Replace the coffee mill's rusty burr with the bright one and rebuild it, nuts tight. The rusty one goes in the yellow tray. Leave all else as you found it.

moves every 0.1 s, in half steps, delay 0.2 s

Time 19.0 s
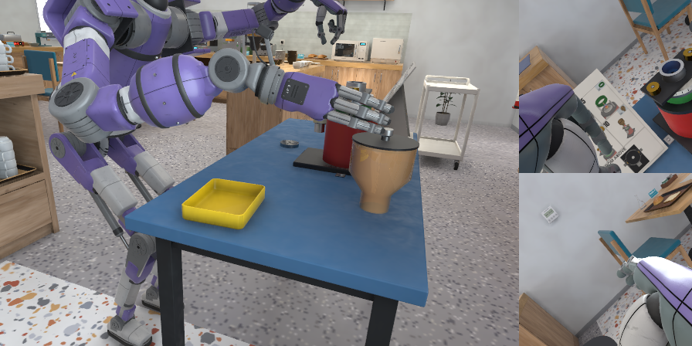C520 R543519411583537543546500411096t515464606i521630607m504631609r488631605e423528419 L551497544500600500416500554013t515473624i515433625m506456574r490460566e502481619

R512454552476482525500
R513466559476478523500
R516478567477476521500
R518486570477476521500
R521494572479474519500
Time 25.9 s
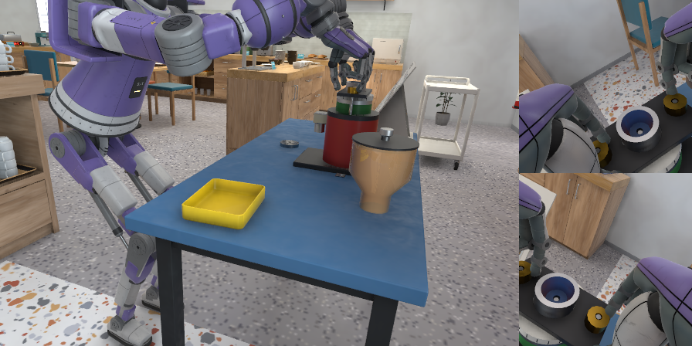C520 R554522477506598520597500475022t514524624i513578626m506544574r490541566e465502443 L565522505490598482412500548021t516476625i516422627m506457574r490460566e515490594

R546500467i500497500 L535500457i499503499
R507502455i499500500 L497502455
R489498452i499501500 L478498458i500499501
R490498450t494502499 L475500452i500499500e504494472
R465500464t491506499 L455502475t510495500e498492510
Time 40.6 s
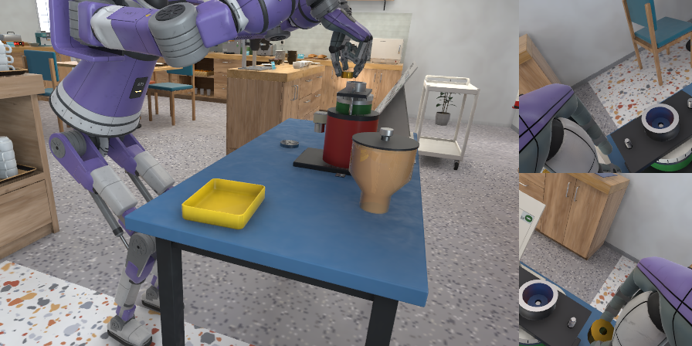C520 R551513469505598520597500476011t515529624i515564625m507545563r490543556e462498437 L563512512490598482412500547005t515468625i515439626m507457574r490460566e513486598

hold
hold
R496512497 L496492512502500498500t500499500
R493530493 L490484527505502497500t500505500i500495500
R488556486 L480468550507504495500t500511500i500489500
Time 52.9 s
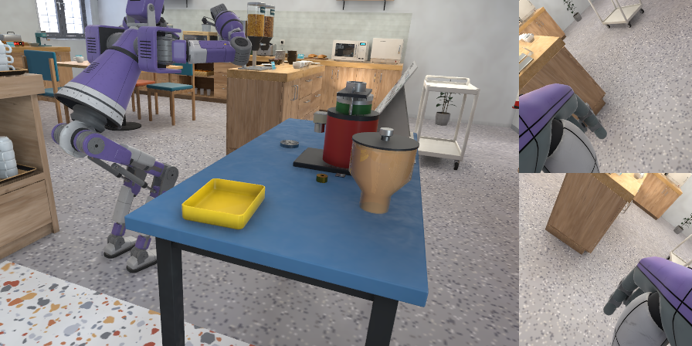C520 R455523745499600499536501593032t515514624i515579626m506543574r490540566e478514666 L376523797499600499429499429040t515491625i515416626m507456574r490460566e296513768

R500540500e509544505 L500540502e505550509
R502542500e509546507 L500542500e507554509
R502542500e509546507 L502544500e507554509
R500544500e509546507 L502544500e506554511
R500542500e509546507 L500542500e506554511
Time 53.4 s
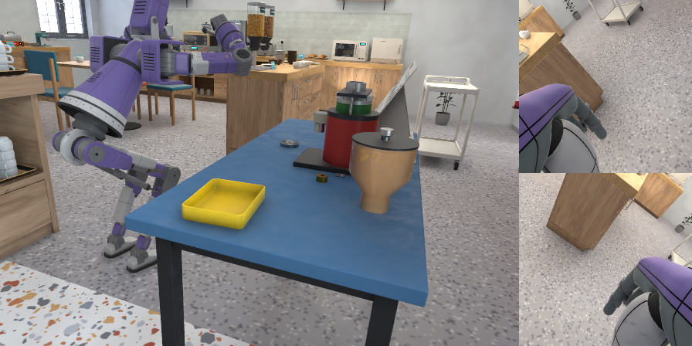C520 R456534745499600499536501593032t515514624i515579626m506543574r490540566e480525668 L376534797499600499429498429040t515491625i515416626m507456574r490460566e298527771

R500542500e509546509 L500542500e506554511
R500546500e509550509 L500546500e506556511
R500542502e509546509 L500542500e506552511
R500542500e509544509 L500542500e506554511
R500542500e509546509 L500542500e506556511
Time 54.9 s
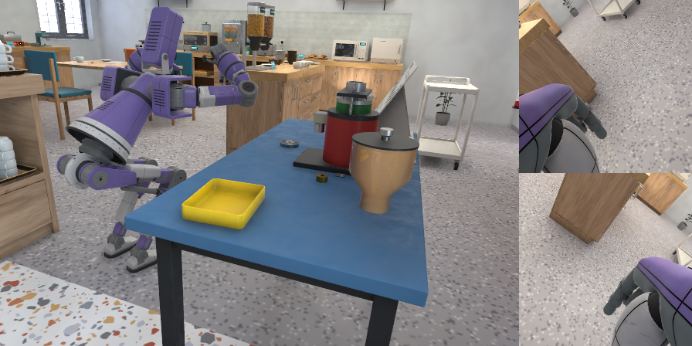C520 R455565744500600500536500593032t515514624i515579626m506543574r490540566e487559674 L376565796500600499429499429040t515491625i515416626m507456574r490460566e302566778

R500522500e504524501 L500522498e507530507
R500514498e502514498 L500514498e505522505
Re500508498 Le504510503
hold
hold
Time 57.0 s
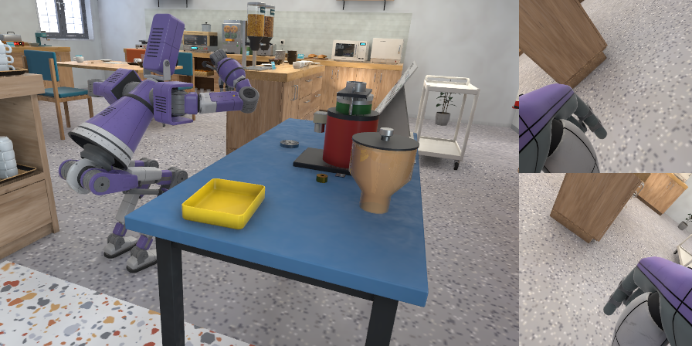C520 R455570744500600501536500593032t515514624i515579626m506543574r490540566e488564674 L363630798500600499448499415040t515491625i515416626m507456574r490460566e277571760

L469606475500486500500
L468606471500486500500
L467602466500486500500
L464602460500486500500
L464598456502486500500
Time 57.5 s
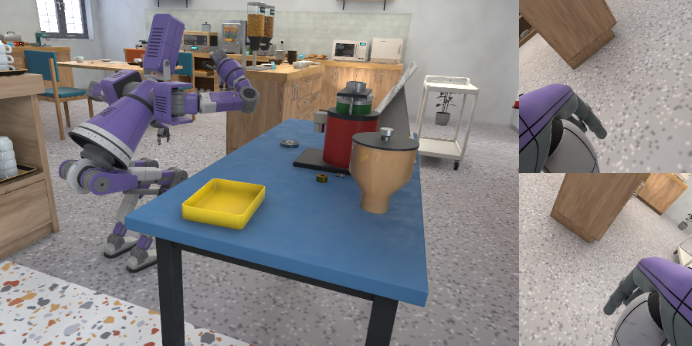C520 R455570744500600501536500593032t515514624i515579626m506543574r490540566e488564674 L355657792499600500459499409040t515491625i515416626m507456574r490460566e277578759

L461596449502486500500
L462592447500486500500
L460590443500486500500e503548482
L461588439500486500500e505550481
L461584437502488500500
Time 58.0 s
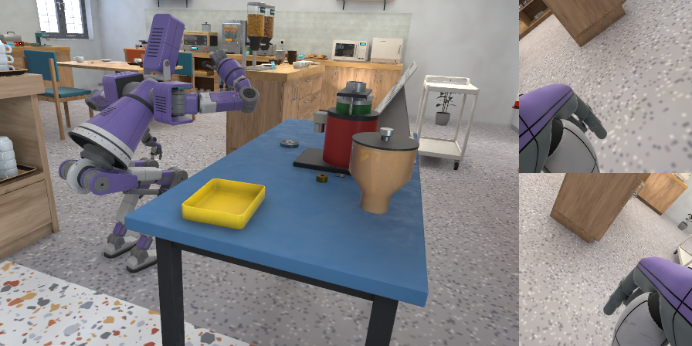C520 R455570744500600501536500593032t515514624i515579626m506543574r490540566e488564674 L345682779500600500470500404040t515491625i515416626m507456574r490460566e277590755

L460582431500488500500
L458580429500488500500
L458578429500486500500
L460578429500486500500
L459578427500488502500
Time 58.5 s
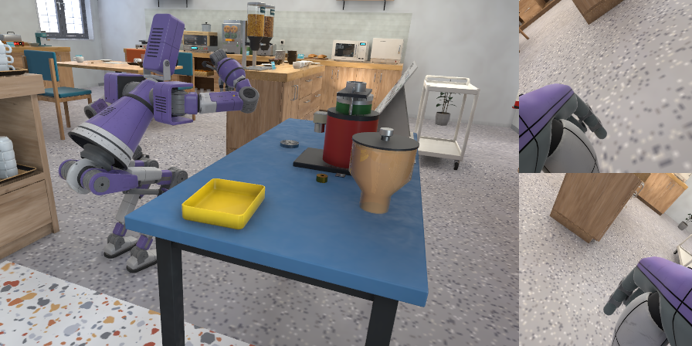C520 R455570744500600501536500593032t515514624i515579626m506543574r490540566e488564674 L335703762500600500481500402040t515491625i515416626m507456574r490460566e278604747

L459578427500488502500e512554449
L458576429500488500500e516552452
L462574433500488500500e518550450
L463568438500488500500e520546450
L473550453500490500500
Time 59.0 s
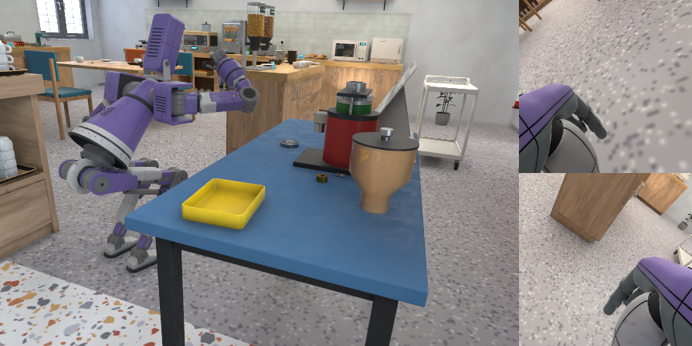C520 R455570744500600501536500593032t515514624i515579626m506543574r490540566e488564674 L324724744500600500492500400040t515491625i515416626m507456574r490460566e281617733

L483532469
L492514487
hold
hold
L500504500499494504500t500498500i499501500
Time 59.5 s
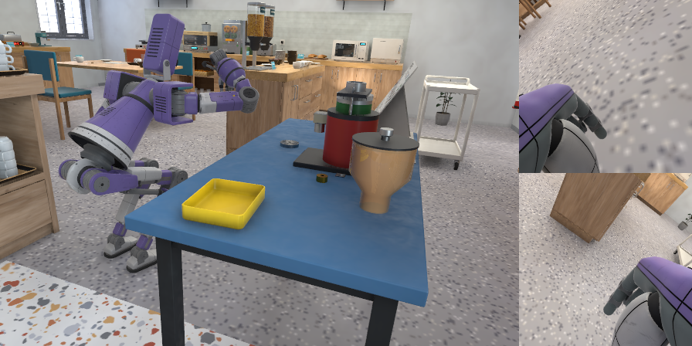C520 R455570744500600501536500593032t515514624i515579626m506543574r490540566e488564674 L319733735500600500498500400040t515491625i515416626m507456574r490460566e283622727

L502508500497490506500t500492500i499507500
L504512501493482509500t500498500i500501500
L502516500490476513500t501492499i501507499m500500498r500500498
L504522499488470514500t500499500i500503500m499500500r500501500
L504524499487468516500t500497500i500505500r500501500
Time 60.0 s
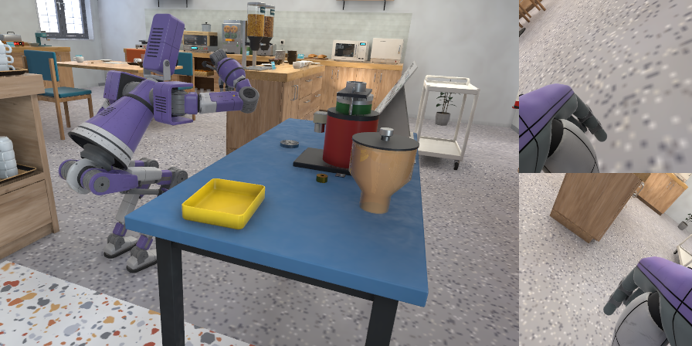C520 R455570744500600501536500593032t515514624i515579626m506543574r490540566e488564674 L319735735496600496507497400033t515487625i515420626m507456574r490460566e285624726

L504522501487466516500t500498500i500503500m500500501r500500501
L504522501487468516500t501490498i501510498m500500498r500499498
L504524501487468516500t500499500i500502500m500500501r500499500
L504524501487468516500t499500500i500498500m500500501e542526503
L502524498487466516500t499503501
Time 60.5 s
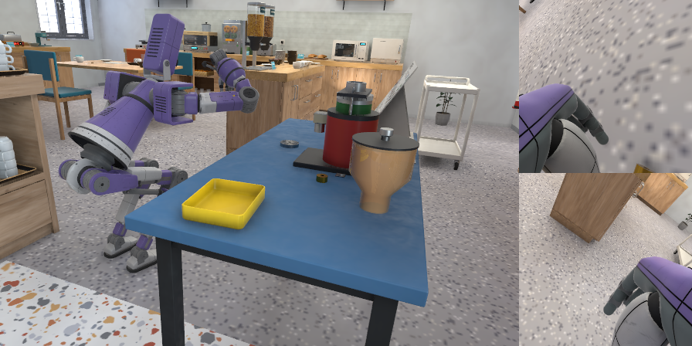C520 R455570744500600501536500593032t515514624i515579626m506543574r490540566e488564674 L320741734485597483536489407021t516479624i516429625m506457573r490460565e293631724

L502524500487466516500t500501500
L502524498487468516500
L502522500487468516500
L502522500487468516500
L504520501488470514500
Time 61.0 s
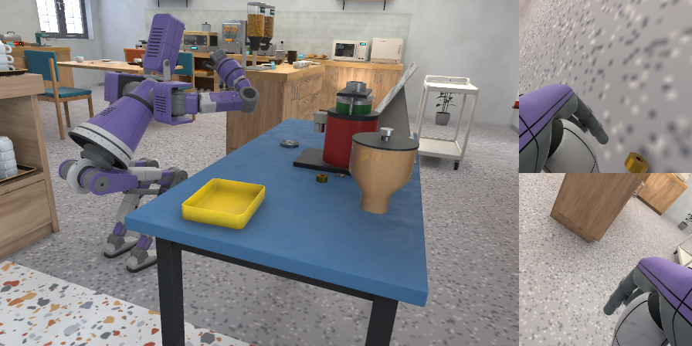C520 R455570744500600501536500593032t515514624i515579626m506543574r490540566e488564674 L320747733479592467563487423026t515481624i515425625m506457574r490459566e305637724

L502516500490480511500
L500510500495488507500
hold
L500500500500498500500
L500500500
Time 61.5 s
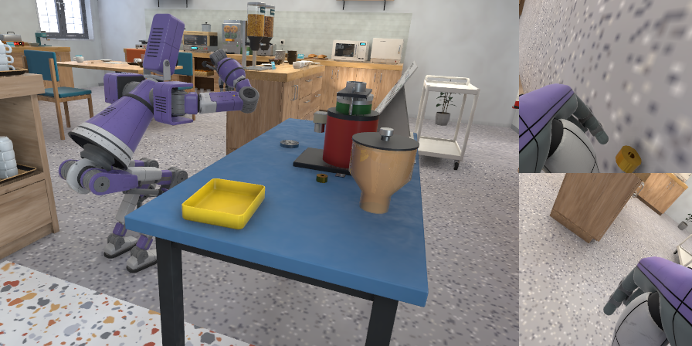C520 R455570744500600501536500593032t515514624i515579626m506543574r490540566e488564674 L320751733478587455578488438026t515482624i515425625m506457574r490459566e315641724

hold
L500502500
L500510500
L502518500
L502524500
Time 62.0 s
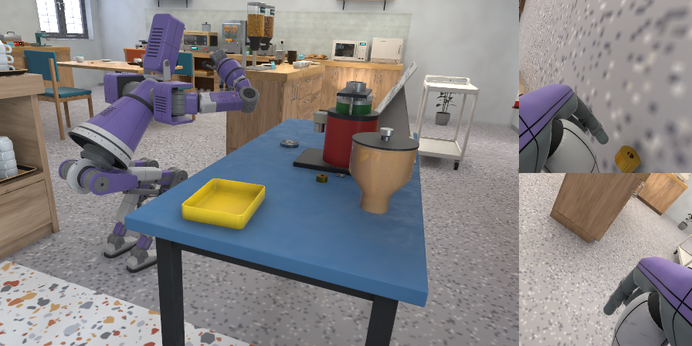C520 R455570744500600501536500593032t515514624i515579626m506543574r490540566e488564674 L320752733478587455578488439026t515482624i515425625m506457574r490459566e316641724

L500524500
L500520498
L500516500
hold
hold
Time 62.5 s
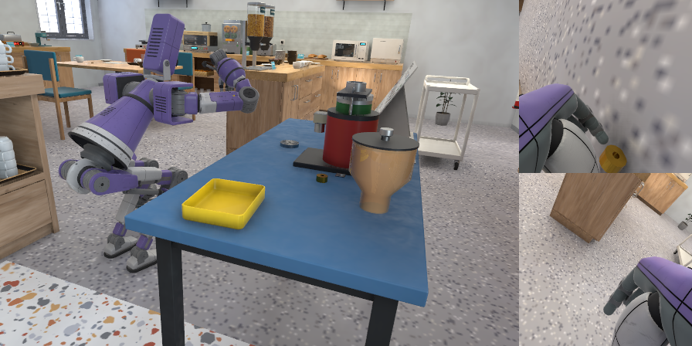C520 R455570744500600501536500593032t515514624i515579626m506543574r490540566e488564674 L320757733478587455578488438026t515482624i515425625m506457574r490459566e325643723

hold
L500500500t500494500i500505500
Lt500489500i500511500
Lt500488500i500511500
Lt500498500i500503500
Lt500496499i500504499m500500499r500500499
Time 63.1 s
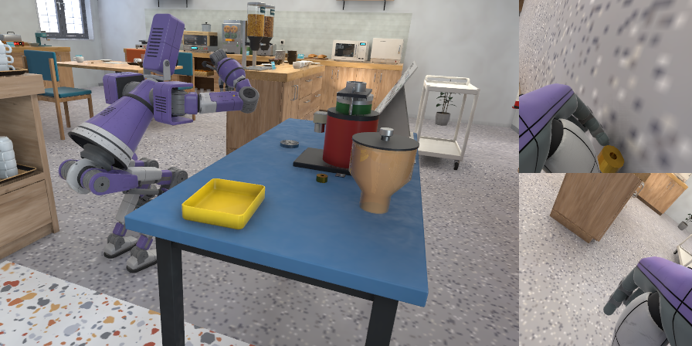C520 R455570744500600501536500593032t515514624i515579626m506543574r490540566e488564674 L320757733478587455578488438015t515475624i515431625m506457574r490459566e325643723

Lt501490497i501510497m500500497r500500497
Lt501482495i502517495
Lm500500497r500500497
Lm500500497r500500497
Lm500500497
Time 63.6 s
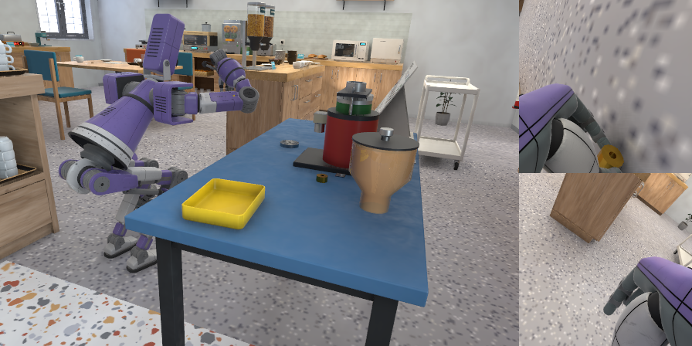C520 R455570744500600501536500593032t515514624i515579626m506543574r490540566e488564674 L320757733478587455578488438009t515471624i515436625m506456572r490459563e325643723

Lm500500497r500500497
Lm500500497r500500497
hold
L500498500m500500497r500499497
L500494500
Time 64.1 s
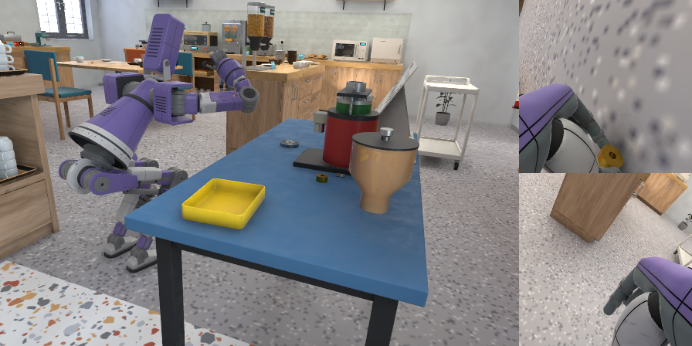C520 R455570744500600501536500593032t515514624i515579626m506543574r490540566e488564674 L320757733478587455578488438009t515470624i515436625m506456567r490459559e325643723

L500484500m500500497
L500468502m500499498r500499499
L501450504e431482516
L503432509500502500500e422474522
L509424518501508496500
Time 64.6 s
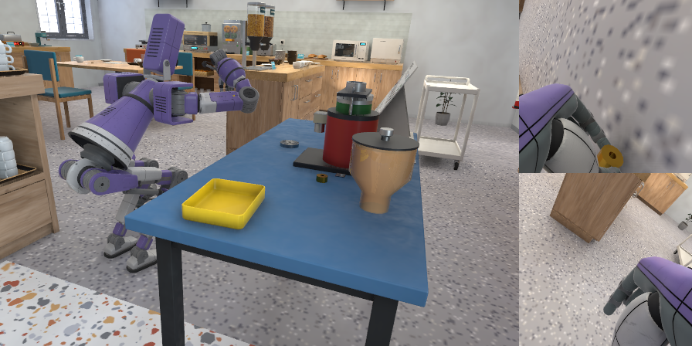C520 R455570744500600501536500593032t515514624i515579626m506543574r490540566e488564674 L321753733478587456578488438009t515470624i515436625m507456564r490458556e316641725

L519416533499514494500
L527416551499518492500
L533416562502522490500
L536418566502524488500
L540418571502524486500e470460550
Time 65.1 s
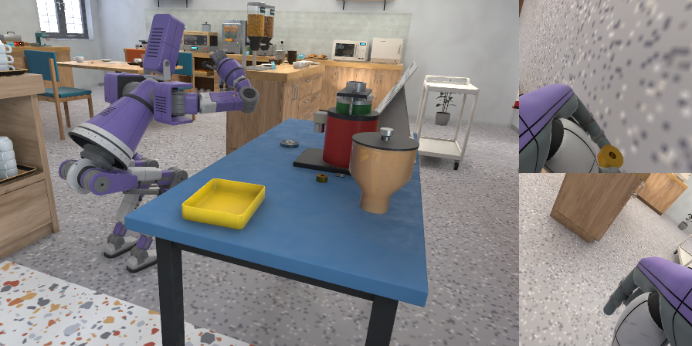C520 R455570744500600501536500593032t515514624i515579626m506543574r490540566e488564674 L325732741478588459570485430010t515470624i515436625m507455563r490458556e300632732

L538416571502524486500e474458551
L538418569502524488500e476458547
L536418568502526488500e479458543
L538418569502526488500e483458544
L536418568502524486500
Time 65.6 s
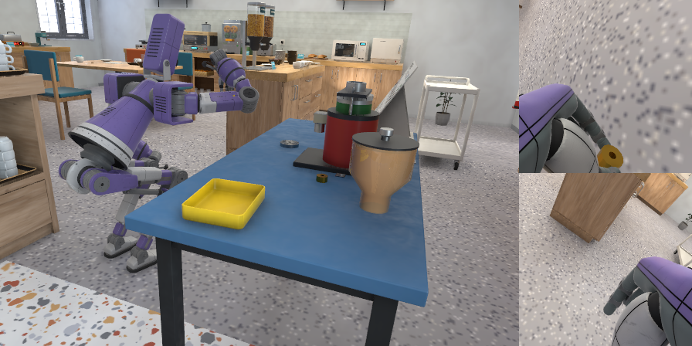C520 R455570744500600501536500593032t515514624i515579626m506543574r490540566e488564674 L335711759480592466551480417010t515470624i515436625m507455563r490458556e293622744

L536416566502524486500
L537414564504526486500
L535414560504526488500
L535410558502526488500
L534406554502526486500e489446533
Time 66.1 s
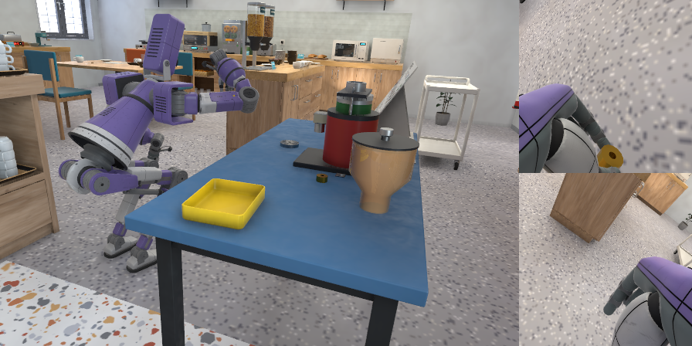C520 R455570744500600500536500593032t515514624i515579626m506543574r490540566e488564674 L344690776483595473529478407010t515470624i515436625m507455563r490458556e289611754

L535404550502526486500e487444530
L531402545502526486500e486446524
L532400541502526486500e487448520
L531398537504526486500e487446518
L531394533504526486500
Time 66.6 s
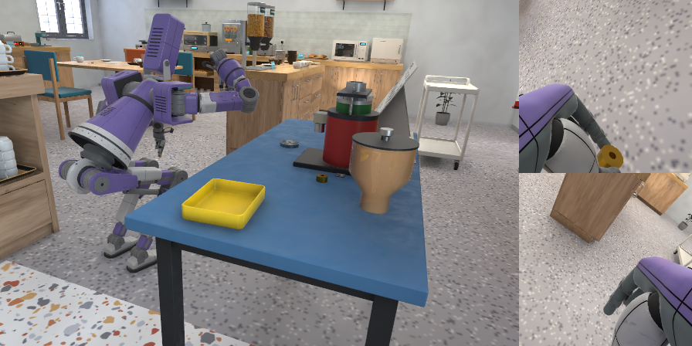C520 R455570744500600500536500593032t515514624i515579626m506543574r490540566e488564674 L353665789489597478504478402010t514470624i515436625m507455563r490458556e286597761

L528394529502526486500
L529394523502526486500
L527394518502526486500
L526390514502526486500
L523392510502526486500
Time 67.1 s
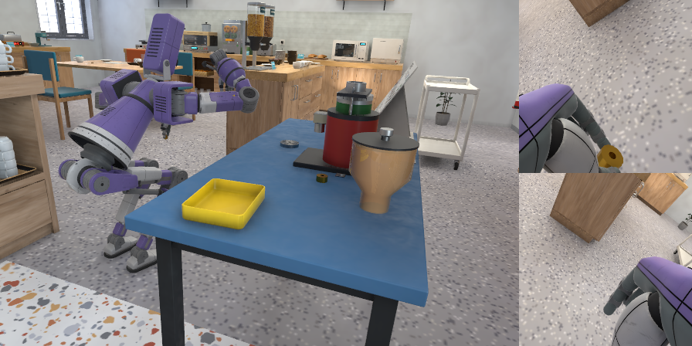C520 R455570744500600500536500593032t515514624i515579626m506543574r490540566e488564674 L361638797496598483478482404010t514470624i515436625m507455563r490458556e284585764

L523388506502526486500
L522390501502524486500
L523390497502524486500
L523388495504526486500
L521388493504526488500e529494525
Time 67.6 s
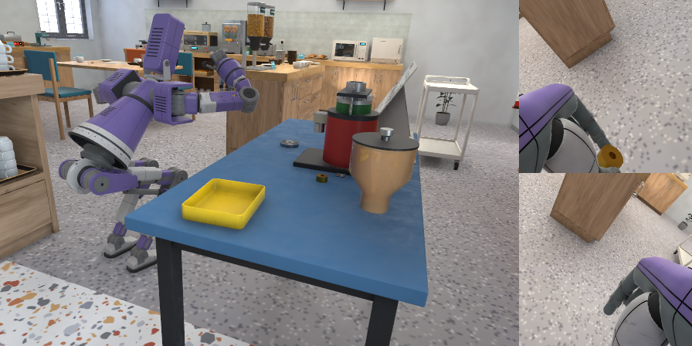C520 R455570744500600500536500593032t515514624i515579626m506543574r490540566e488564674 L368610798504599485455488411010t514470624i515436625m507455563r490458556e284579766

L519388495502524488500
L519392495502524488500
L519398495502524488500t503485495m500500499r500499500
L517416495502520490500
L513440496501514492500
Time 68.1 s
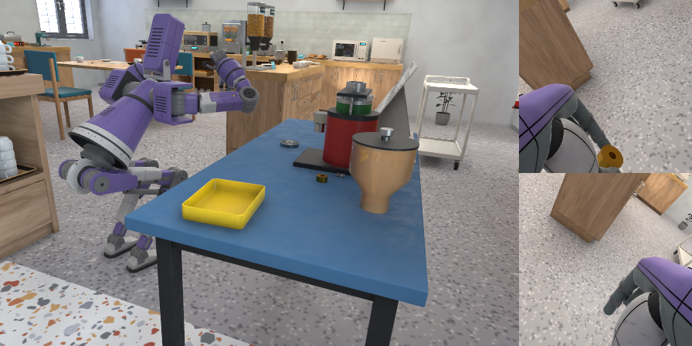C520 R455570744500600500536500593032t515514624i515579626m506543574r490540566e488564674 L373581797511598486436497423010t514470624i515436625m507455563r490457556e294578774

L506466499
L502486500
hold
L500502500500500500500
hold
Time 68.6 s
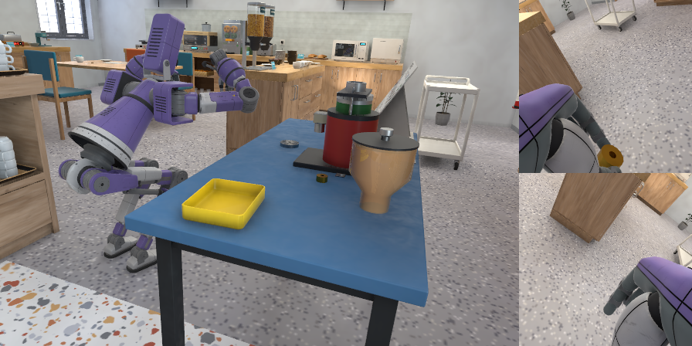C520 R455570744500600501536500593032t515514624i515579626m506543574r490540566e488564674 L376570796515598486430500429009t516470623i515435625m507455562r490457556e299576777

L500498500
R500494500e500494502 L500492500e502494500
R500486500e498486502 L500486500e504490501
R498474500e496476499 L500476500e506484501
R498466498e494468499 L500466498t501486496i503516495e508476501
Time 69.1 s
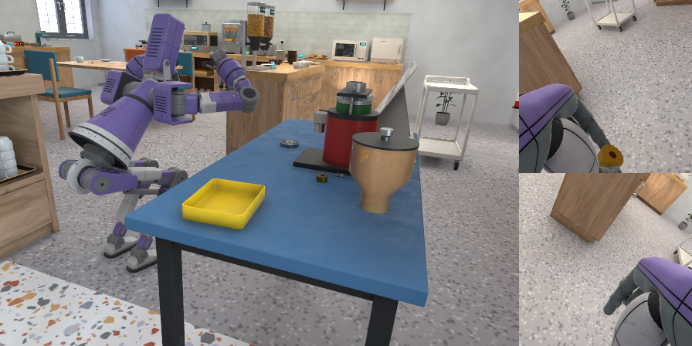C520 R455569744500600500536500593032t515514624i515579626m506543574r490540566e487563674 L376569796515598486430500429009t516470623i515435625m507455562r490457556e299575777

R500456498e494460497 L498456498e510466502
R500450498e492456499 L498450498e514464502
R498444500e490450498 L500444500e514456500
R498442500e490446496 L500442500e509450497
R500450500e491450493 L498448498e503454494
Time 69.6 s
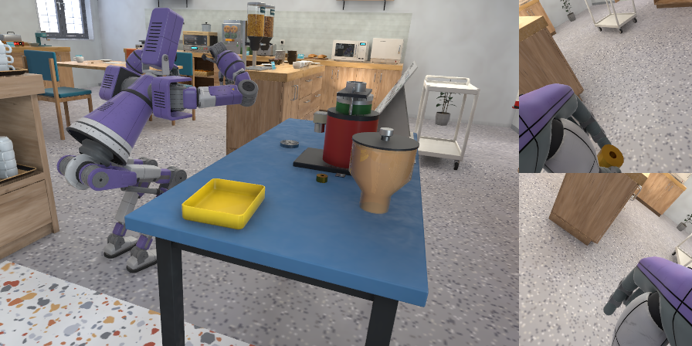C520 R455559744500600500536500593032t515514624i515579626m506543574r490540566e486553674 L375559796515598486430500429009t515470624i516436625m507455562r490457556e302567777

R500454500e491452491 L498454500e501456492
R500452500e492450489 L500452500502500498500e501454492
R498454498e492452489 L500452500e499454492
R500456498e491454491 L500454498e501454492
R500458500e492454489 L500458500e499454492
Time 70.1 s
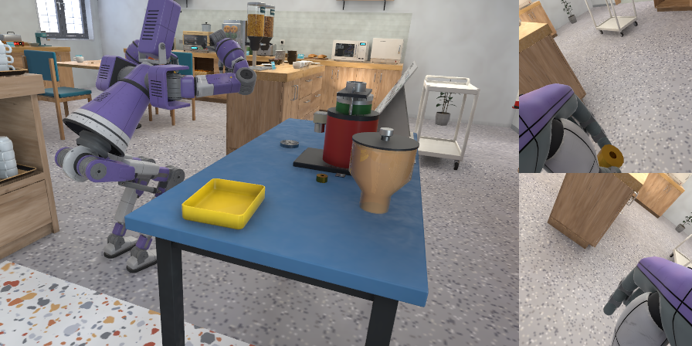C520 R455545744500600500536500593032t515514624i515579626m506543574r490540566e483539672 L375545796515598487429501429009t515470624i516436625m507455562r490457556e303554775

R500456500e492452489 L500458500e499454492
R500460500e492456489 L500460500e499456492
R500458500e491454491 L500456500e501454492
R500456500e491452491 L500456500e501454492
R500458500e491456491 L500458500e499456492
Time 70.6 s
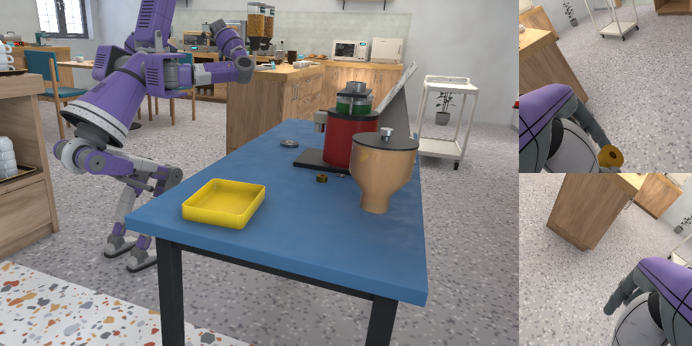C520 R455534744500600500536500593032t515514624i515579626m506543574r490540566e481527669 L375534796515598487429501429009t515470624i516436625m507455562r490457556e303543773

R500460500e491454491 L500460500e499456492
R500460500e493456491 L500460500e499456492
R500460500e493456491 L500462500e501458492
R500460502e493456491 L500458500e501456492
R502458500e493454491 L500456500e503454492
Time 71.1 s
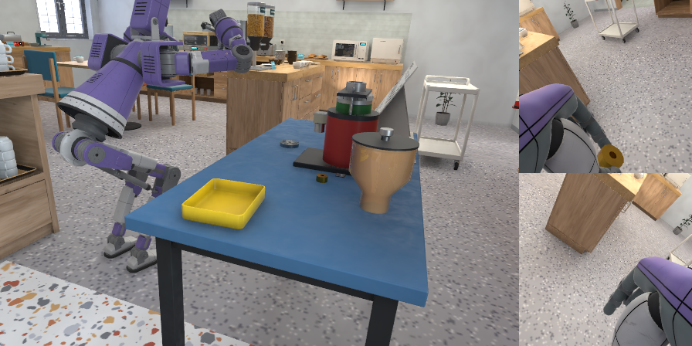C520 R455523744500600500536500593032t515514624i515579626m506543574r490540566e479516667 L375524796515598486429501429009t515470624i516436625m507455562r490457556e303532771

R502456500e493452491 L502456500e503454492
R500454500e493450493 L502454502e503452494
R500462502e493458495 L500460502e503458494
R500462500e493458495 L500460500e503458494
R500458500e493454493 L500458500e503456494
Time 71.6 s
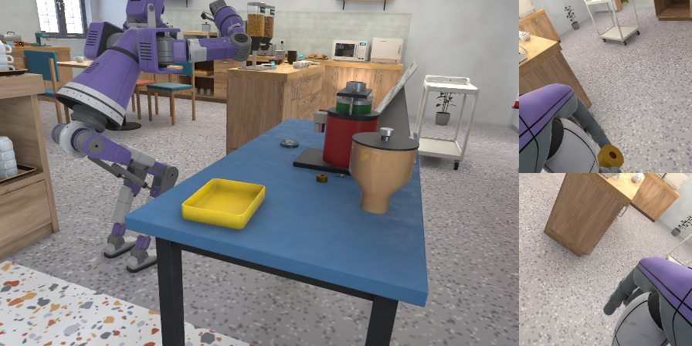C520 R455512744500600500536500593032t515514624i515579626m506543574r490540566e477504665 L375513796515598487429501429009t515470624i516436625m507455562r490457556e304520769

R500456500e493454495 L500458500e505456495
R502454502e493452495 L500456500e505454497
R502460502e495456495 L502460500e505458497
R500464500e495460495 L502464502e505462497
R500472500e497464493 L500470502498500502500e503466494
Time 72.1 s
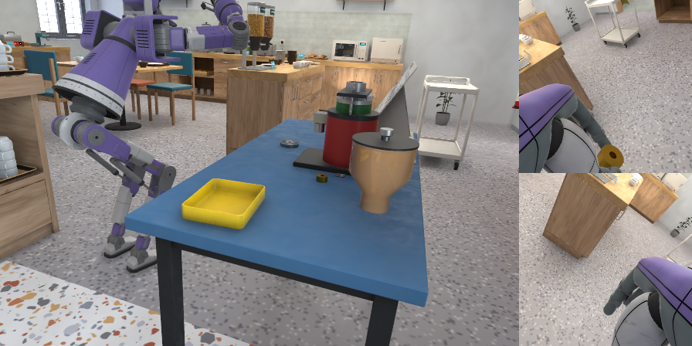C520 R455502744500600500536500593032t515514624i515579626m506543574r490540566e475492664 L375502796515598487429501429009t515470624i516436625m507455562r490457556e304510768

R500482500e497474495 L500480500e501476496
R502488500e498484498 L500488500500500500500e504486499
hold
R500496500500500500500
hold
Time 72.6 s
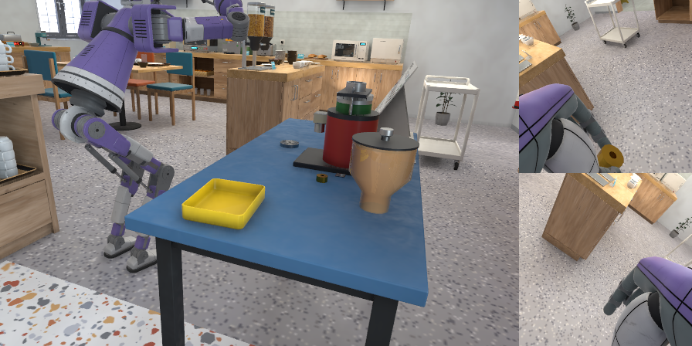C520 R455496744500600500536500593032t515514624i515579626m506543574r490540566e475486663 L375497796515598486429500429009t515470624i516436625m507455562r490457556e305505767

hold
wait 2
B500498497
B501495493
R502500500 B501492488
B502489483
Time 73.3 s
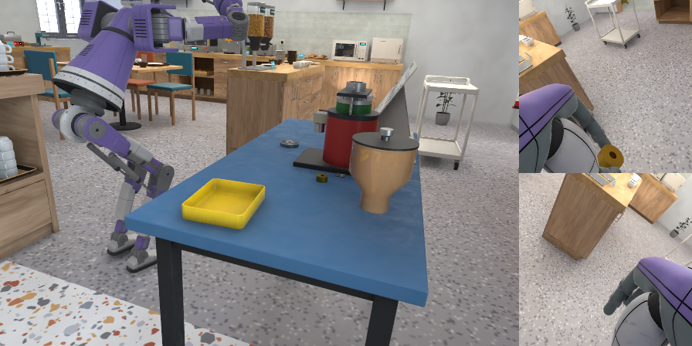C520 R456496743500600500537500593032t515514624i515579626m506543574r490540566e476486661 L376496796515598486429501429009t515470624i516436625m507455562r490457556e306505767

B502487479
B503484476
B503482472
B503479468
B503476463
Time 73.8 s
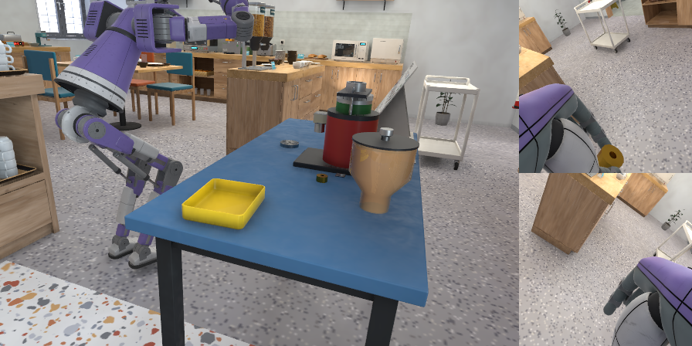C520 R468496733500600500543500590032t515514624i515579626m506543574r490540566e483486649 L393496791514598485424500435009t515470624i516436625m507455562r490457556e322505767

B503473460
B504472457
B504470453
B504467450
Lt503485496 B504466448
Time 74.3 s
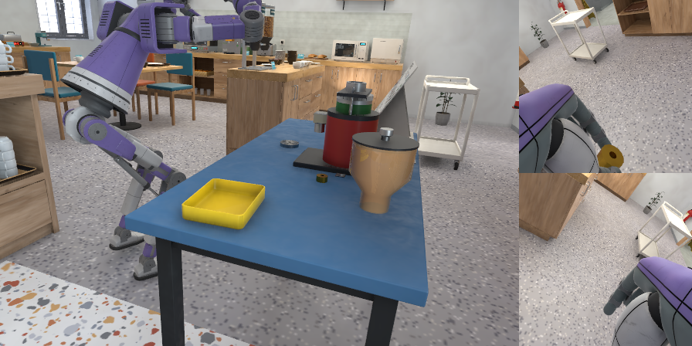C520 R490496709500600500555500583032t515514624i515579626m506543574r490540566e494486622 L424496777511598483416500446009t515470624i516436625m507455562r490457556e352505763

L500498498 B504464446
B504462442
B504462441
B505461439
B505459436
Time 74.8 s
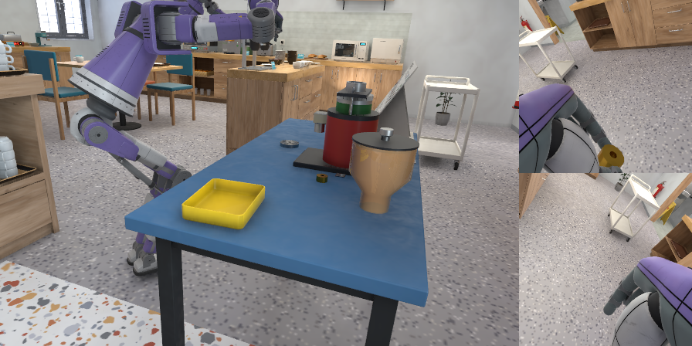C520 R516496671500600500570500571032t515514624i515579626m506543574r490540566e502486584 L463496750508598481407500463009t516470624i516436625m507455562r490457556e391505750

B505459437
B505458437
B505457435
B504457435
B504457434
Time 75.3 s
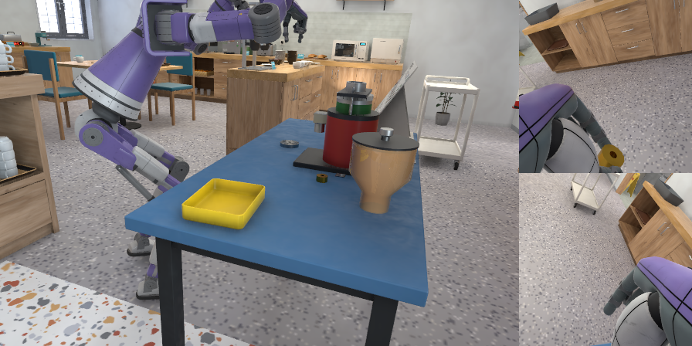C520 R535496621500600500584500553032t515514624i515579626m506543574r490540566e502486540 L502496711503598480401500485009t516470624i516436625m507455562r490457556e431505726

B505458435
B505459436
B505458436
Lt501485496 B504459438
B504461440
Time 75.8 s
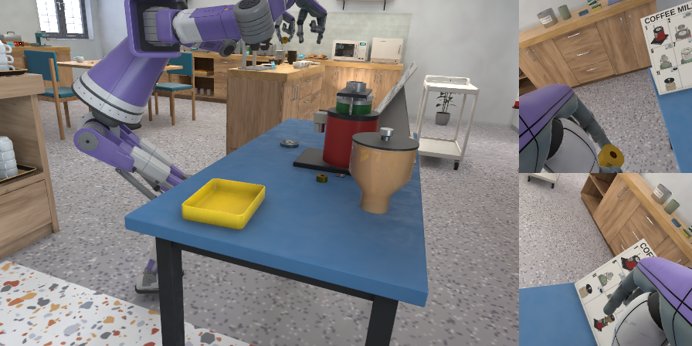C520 R542496568500600500595500532032t515514624i515579626m506543574r490540566e491486495 L531496662499598479400500508009t516470624i516436625m507455562r490457556e466505693

R498498502 B504463442
B505464444
B505465447
B504466449
B504469452
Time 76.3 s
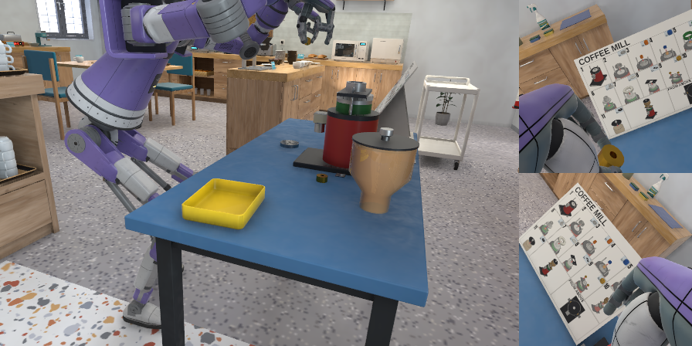C520 R538496518500600500599500512032t515514624i515579626m506543574r490540566e473486459 L547496613494598480404500529010t516470624i516436625m507455562r490457556e490505658

B504470454
B504473458
B503475463
B503478466
B503480469
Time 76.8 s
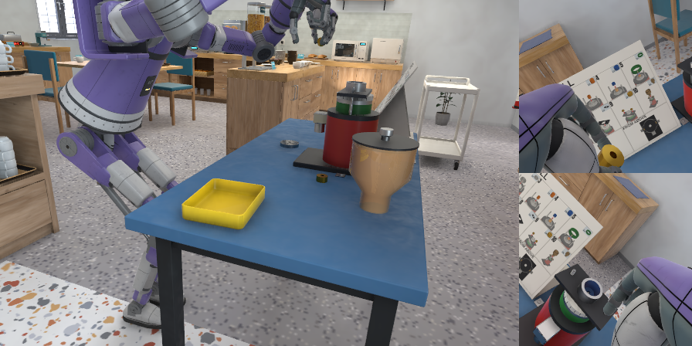C520 R528496481500600501600500495032t515514624i515579626m506543574r490540566e455486434 L552496572491598482410500545010t516470624i516436625m507455562r490457556e503505628

B502483473
B502485477
B502488482
B502491486
B501494490
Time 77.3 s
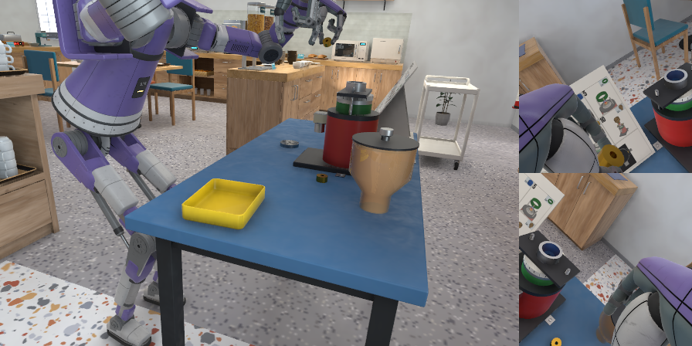C520 R518496459500600500599500485032t515514624i515579626m506543574r490540566e443486421 L551496548490598483415500553010t516470624i516436625m507455562r490457556e508505610

B500497495
hold
hold
hold
hold
